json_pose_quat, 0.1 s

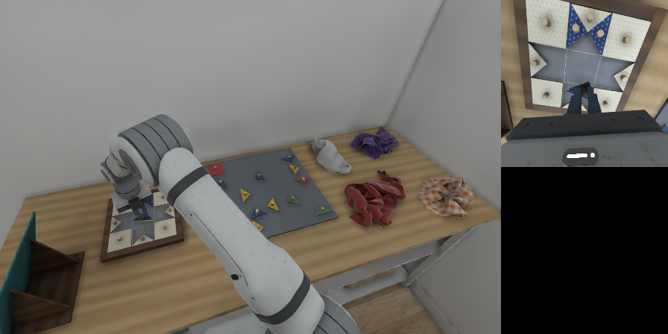R 594 347 877, 0 -1 -100, 27 -96 1, 11. Base. Camera 3 126 1577, 70 -21 -68, -29 -96 0
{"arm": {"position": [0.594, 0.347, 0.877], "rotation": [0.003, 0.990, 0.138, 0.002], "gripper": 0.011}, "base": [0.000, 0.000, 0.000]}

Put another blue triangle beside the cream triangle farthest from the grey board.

{"arm": {"position": [0.599, 0.398, 0.871], "rotation": [0.003, 0.982, 0.190, 0.002], "gripper": 0.000}}
